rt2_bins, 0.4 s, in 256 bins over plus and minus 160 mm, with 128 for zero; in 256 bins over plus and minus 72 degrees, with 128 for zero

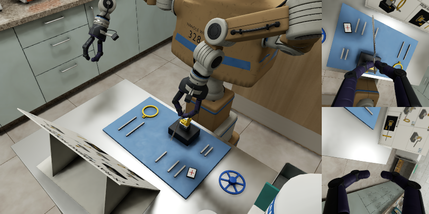R 434 -342 217, 65 17 -74, 69 29 67, 22, tips 0 -20 130, 0 19 131. L 378 102 171, 20 -18 -96, 36 -90 24, 0, tips 0 5 145, 0 -9 146. Base. Camera 864 452 768, -53 -49 -69, -68 74 0

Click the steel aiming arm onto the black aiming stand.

0 129 124 128 128 128 127 210 128 128 128 128 128 128 116 117 119 146 128 61 254 128 128 128 128 128 128 128 128 128
